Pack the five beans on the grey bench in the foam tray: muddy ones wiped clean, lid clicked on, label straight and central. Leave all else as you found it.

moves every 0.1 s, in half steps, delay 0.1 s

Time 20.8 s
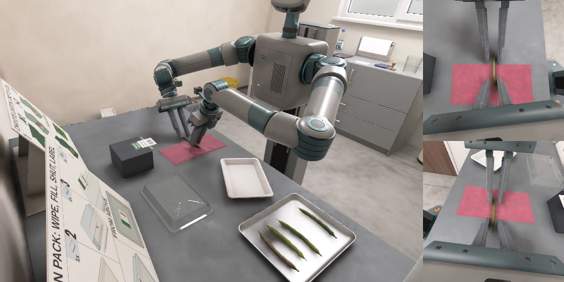C531 R479637489538577449420500440026e446598607 L489634477470591528569500573020e576585406

L472488541525502526500
L475492535520500522500
L484494522514500515500
hold
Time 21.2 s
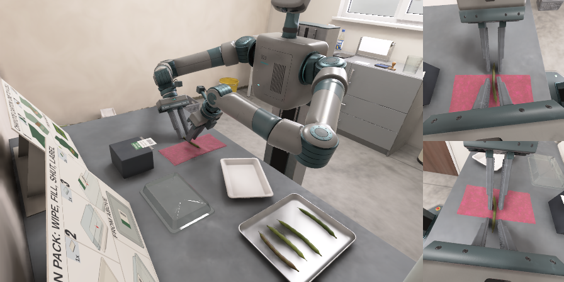C531 R479637489538577450420500440026e446599607 L485633482460583539569500572020e579591406

hold
hold
hold
R502498502500500500482 L502498502500500500540
L502498502500500500540
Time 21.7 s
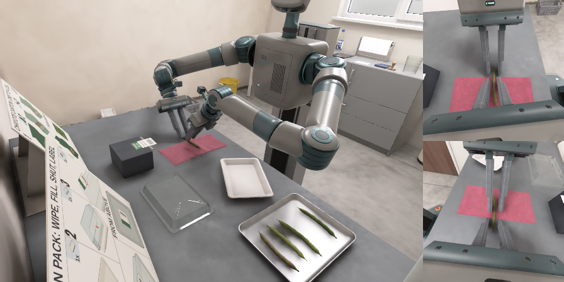C531 R479637489538577450420500440026e446599607 L484633483458582540569500572020e580592406

L502498502500500500540
L502498502500500500520
hold
hold
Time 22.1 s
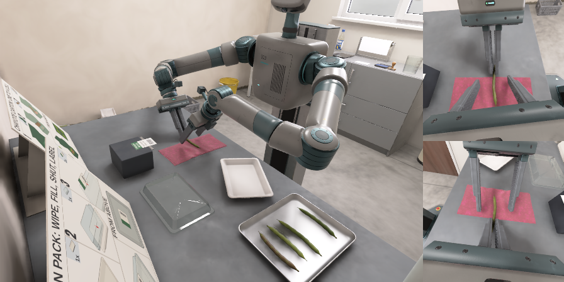C531 R479637490538577450420500440009e446599607 L484633483459582540569500572080e579592406

R502498500500500502500 L502500500
R502498500502500502500 L502510500
R502498500504500504500 L502520500
R502498500507500505500 L502526500
R502498500507500505500 L502524502
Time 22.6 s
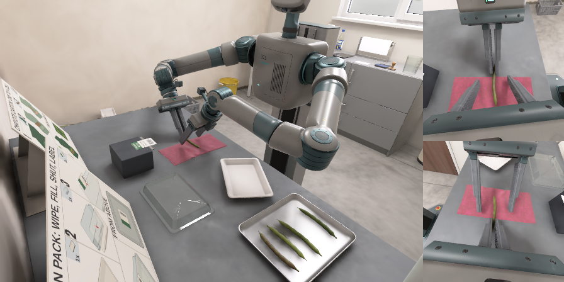C531 R479637490537579451420500440009e446598606 L484635483459582540569500572080e580593407

R502496500507500505500
R502498502507500505500 L502506502
hold
hold
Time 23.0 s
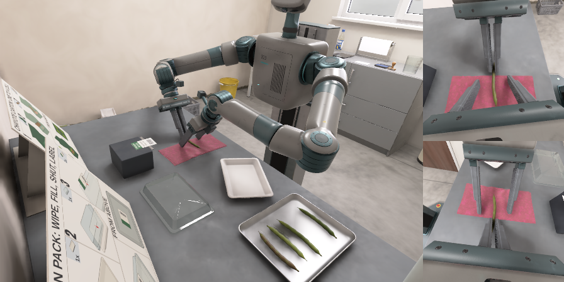C531 R479636489535581454420500440009e446596603 L484637483458582540569500572080e580594407

hold
hold
L502504502500500500490
L502504500500500500490
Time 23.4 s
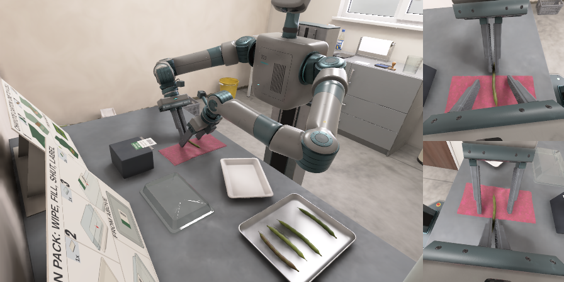C531 R479637490535582454420500440009e445596603 L484637483458582540569500572070e580594407

L502504500500500498490
L502504500500500498490
L502504502500500498490
R502498500 L502504502500500500490
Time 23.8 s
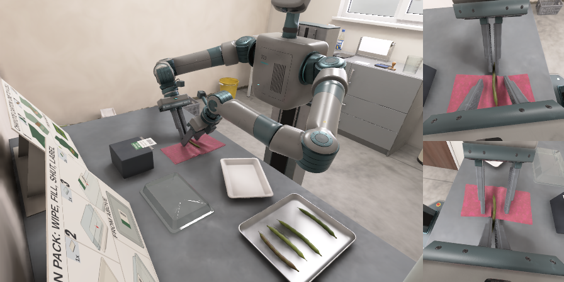C531 R479637490535582454420500440009e445596603 L484637483458582540569500572055e580594407

L502504502500500500490
L502504502500500500490
L502504502498500498490
L504504502498500498490
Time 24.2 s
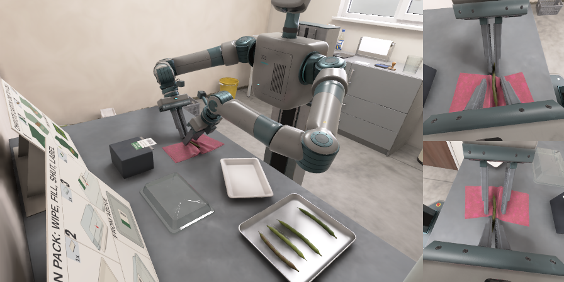C531 R479636489534582454420500440009e445596603 L484637483458581540569500572036e580594407

L502504500500500498490
L502504500500500500490
L502504500500500500490
L502504500500500500492
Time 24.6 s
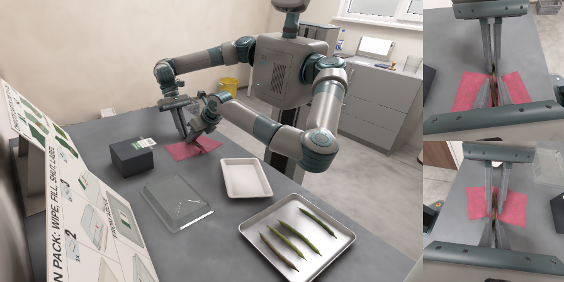C531 R479636489534582454420500440009e445596603 L484637483458582540569500572017e580594407

hold
hold
R497498506
R488498517
R475496529
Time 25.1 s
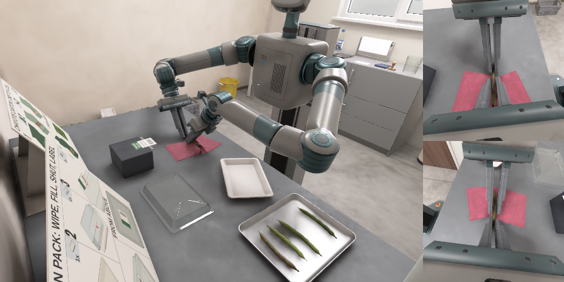C531 R479636490534582454420500440009e445596604 L484637483458581541570500572015e580595407

R464496540
R460498542
R460498538 L504504498498498498500
R476498522 L504504500
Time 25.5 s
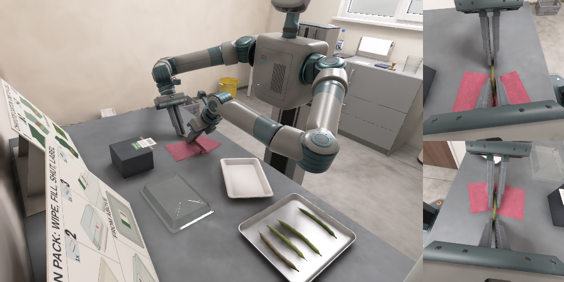C531 R473636495534582454420500440009e446595611 L484637483458581541569500572013e580595407

R502498500
R521500486
R521500484
hold
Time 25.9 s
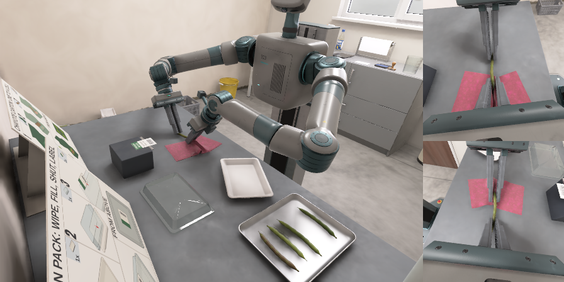C531 R473636496535582454420500440009e446595610 L484637483458582540569500572013e580594407

hold
hold
L502498500500500500500
hold
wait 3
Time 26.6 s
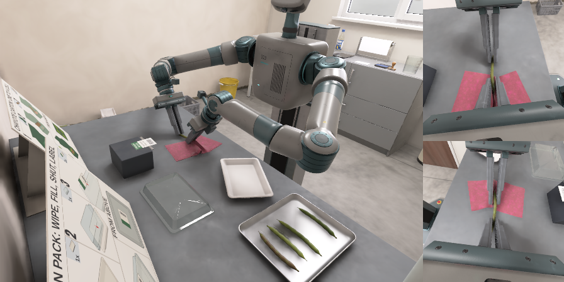C531 R473636495534582454420500440009e446595609 L484637483458582540569500572013e580594407

R517498486 L500502500
R531498471 L500506498
R542498460
R538498462
R519498484 L500506500498500498500
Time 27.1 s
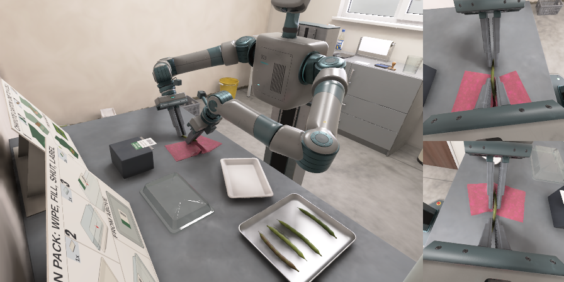C531 R478636491534582454420500440009e446596604 L484637483458581540569500572014e581595407

R495498511
R473498533
R458500546 L500504500
R454500547
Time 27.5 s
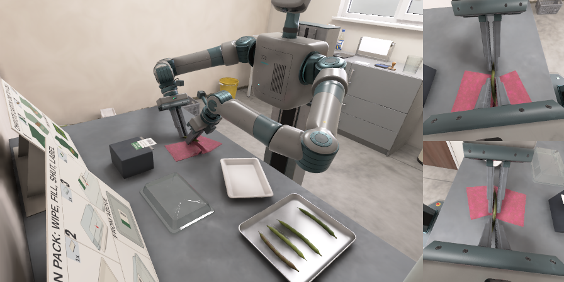C531 R477636492534582454420500440009e446596607 L484637483459582540570500572013e580594407

R458500540
R472500525 L502504500500500500500
L502504502500500500540
L502504502500500500540
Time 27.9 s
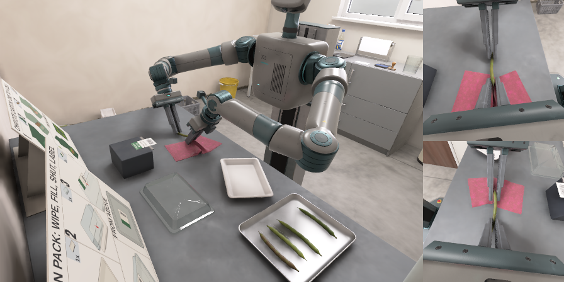C531 R470636498535582454420500440009e446595612 L484637483459582540569500572013e580594407

L502504500500500500540
L502504502500500500540
L502504502500500500533
hold
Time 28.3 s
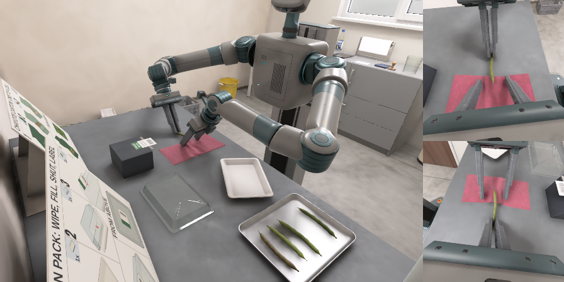C531 R470636498535582454420500440009e446595612 L484637482458582540569500572085e580594407

hold
hold
R502480502 L502486502
R502464496 L502468498500500498495
R501456474500506500500 L494454480500506500500
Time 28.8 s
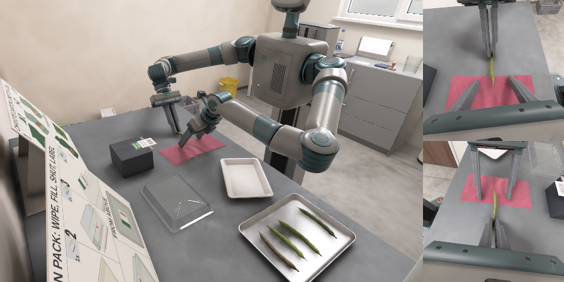C531 R470634498534582454420500440009e446594612 L484636482459582540569500572080e580594407

R503462447500512500500 L486454459500510500500
R502474419500518500500 L477470432500518500500
R501490409500520500500 L472486418500520500500
R501510424500516500500 L477506430500516500500
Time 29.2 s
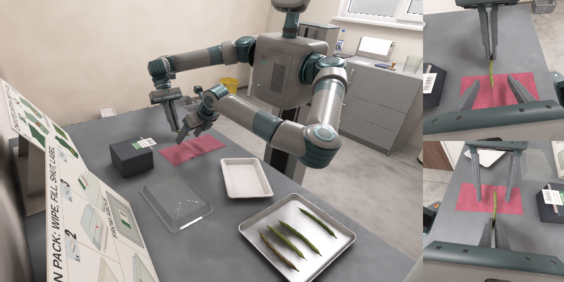C531 R470630487531582452415500447009e444592602 L480630473462582543575500566080e580590406

R501526452 L486520455500510500500
R502538478498506502500 L494520480
R503538494
R502526500
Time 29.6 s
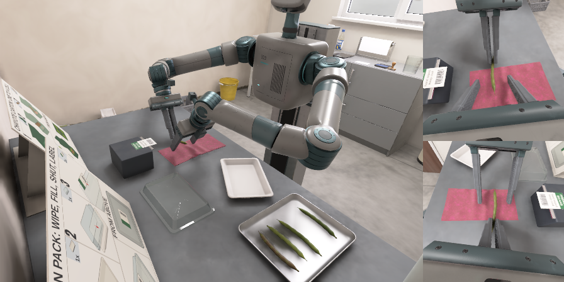C531 R470635481528582450413500451009e445595597 L478633468464582545578499563080e580591406

R502512502500500500515 L502500500
hold
hold
hold
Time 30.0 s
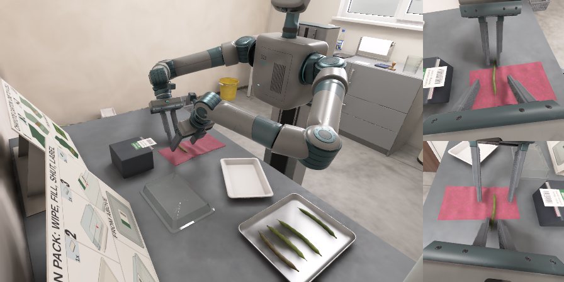C531 R470637481528582450413500451024e446596598 L478633467464582545578500563080e580591406

hold
hold
R504500502500502500500 L493496513500502502500
R506500501500504500500 L486496523
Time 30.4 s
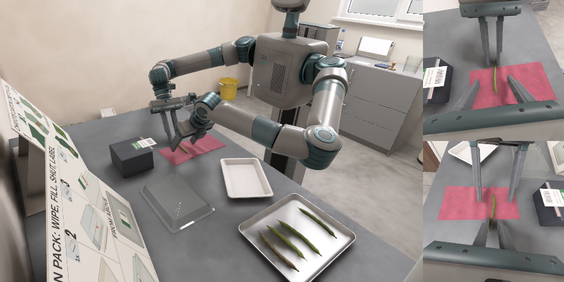C531 R470637481528582450413500451024e446596598 L478633468464582545578500563080e580591406

R506500501 L479496534500504500500
L479498536500504500500
L484498526
hold
